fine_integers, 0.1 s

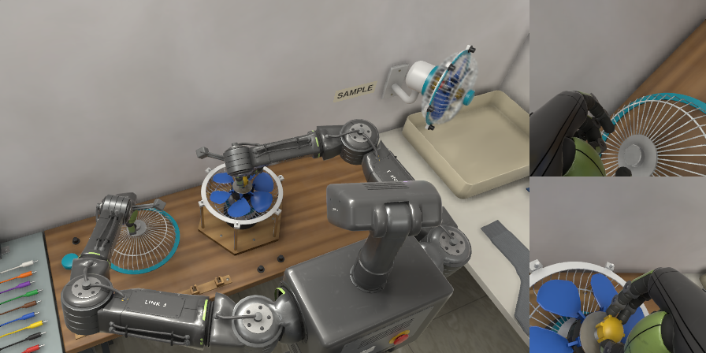R 528 44 185, 3 0 -100, 77 -64 2, 23, tips 15 27 124, 23 65 125, 7 65 125, -10 42 56, -22 41 51. L 567 363 92, 0 0 -100, -98 22 0, 25, tips 16 -19 107, 16 -75 108, 6 -43 74, -10 -40 66, -21 -39 59. Base. Camera -281 403 1222, 58 -31 -76, -41 -91 6
52754,4435,18501,28373,13232,368,2264,1495,2744,12398,2342,6498,12525,667,6517,12513,-996,4235,5603,-2155,4144,5117,56676,36338,9211,19664,-24474,-9,2532,1632,-1889,10660,1645,-7502,10765,616,-4340,7438,-1005,-4014,6584,-2137,-3909,5936,0,0,0

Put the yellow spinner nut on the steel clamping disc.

52613,4385,18564,29408,10429,245,778,1782,4925,11701,2169,5275,12141,601,5415,12091,-1048,4193,5642,-2116,4143,5120,56718,36284,9196,19658,-24481,-20,2562,1589,-1845,10664,1646,-7517,10771,597,-4351,7459,-1014,-4043,6653,-2105,-3905,6014,0,1,1
